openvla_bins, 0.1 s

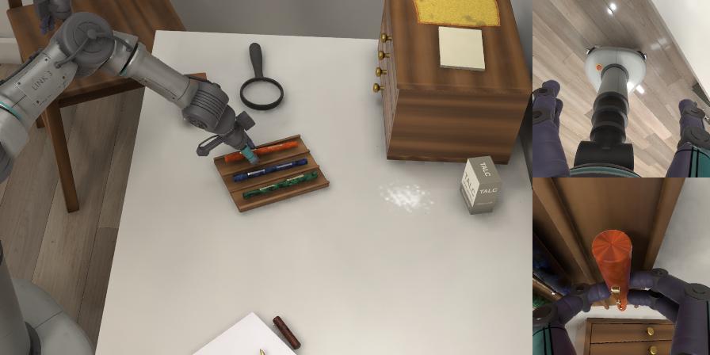R -24 -42 1588, 44 44 79, -43 -67 61, 9, tips 0 -12 84, 8 9 84, -8 8 85. L -336 -226 1474, -3 68 73, 68 55 -48, 83, tips 0 50 96, 8 -49 97, -8 -49 97. Camera 1156, 3 -68 -73

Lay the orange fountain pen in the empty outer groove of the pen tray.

128 128 128 128 128 128 0 128 126 129 128 129 128 128 130 128 128 128 128 128 128 128 255 128 128 128 128 128 128 128 128 128
